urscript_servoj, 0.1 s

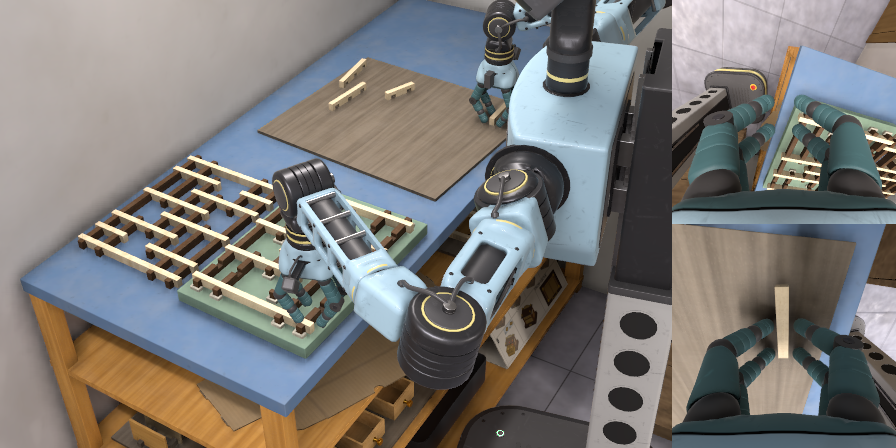R joints 67 119 -88 125 -92 69 19, 259 -486 824, 0 0 -100, -98 21 0, 19, tips 18 -18 131, 19 18 131, -19 18 131, -19 -18 131. L joints 72 91 -61 131 -83 97 45, 342 330 945, 1 -1 -100, 100 6 1, 20, tips 19 18 131, 19 -18 131, -19 -18 131, -19 18 131. Torso joints 625. Base. Camera -127 1309 1911, 32 -73 -60, -93 -36 -6
servoj([1.1653, 2.0683, -1.5326, 2.1794, -1.6001, 1.1965, 0.3338]) # right
rq_move(211) # right
set_thumb([0.018, -0.018, 0.131]) # right
set_index([0.019, 0.018, 0.131]) # right
set_middle([-0.019, 0.018, 0.131]) # right
set_ring([-0.019, -0.018, 0.131]) # right
servoj([1.2620, 1.5801, -1.0723, 2.2948, -1.4428, 1.6988, 0.7794]) # left
rq_move(210) # left
set_thumb([0.019, 0.018, 0.131]) # left
set_index([0.019, -0.018, 0.131]) # left
set_middle([-0.019, -0.018, 0.131]) # left
set_ring([-0.019, 0.018, 0.131]) # left
set_torso([0.625])
set_base([0.000, 0.000, 0.0000])

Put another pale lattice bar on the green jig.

rq_move(233) # right
set_thumb([0.018, -0.013, 0.131]) # right
set_index([0.019, 0.013, 0.131]) # right
set_middle([-0.019, 0.012, 0.131]) # right
set_ring([-0.019, -0.012, 0.131]) # right
set_thumb([0.019, 0.017, 0.131]) # left
set_ring([-0.019, 0.018, 0.130]) # left
set_base([0.000, 0.000, -0.0002])
